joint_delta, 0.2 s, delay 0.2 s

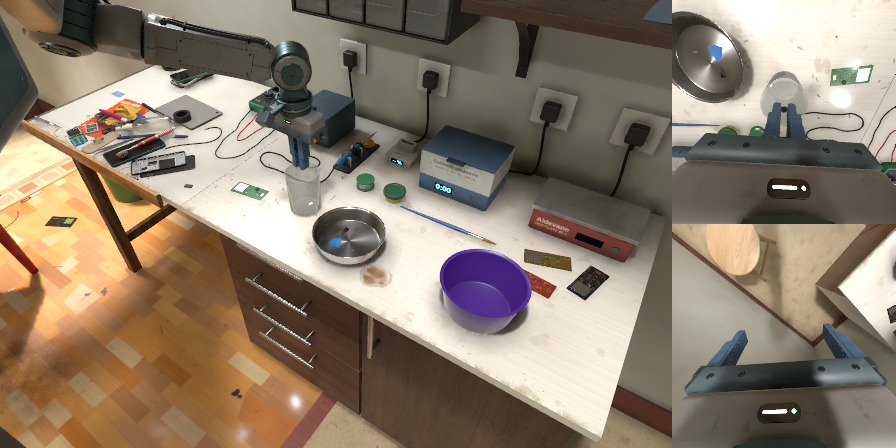R joints 48 0 68 0 -116 0, 724 -239 365, 0 0 -100, 0 100 0, 110. L joints -17 52 92 52 -73 43, 358 573 127, 0 0 -100, -67 74 0, 9. Torso joints 917. Camera 324 -224 682, 9 73 -68, 99 -16 -3

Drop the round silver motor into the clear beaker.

L501494492496504493499
